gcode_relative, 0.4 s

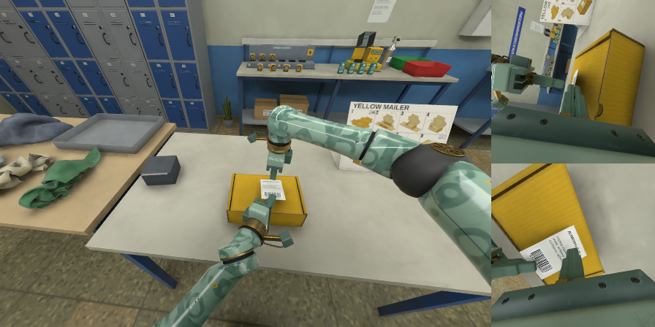R 572 -52 904, -1 0 -100, 99 -15 -1, 0. L 481 -47 892, 90 -39 -21, -23 -1 -97, 0. Base. Head 5 43. Camera 172 8 1324, 73 7 -68, 9 -100 0

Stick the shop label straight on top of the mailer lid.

T1 G91 G1 X-0.1 Y2.4 Z-30.0 A0.0 B0.0 C0.0 S0.2
T2 G91 G1 X-1.5 Y-0.2 Z-9.4 A-0.2 B1.7 C0.0 S0.1
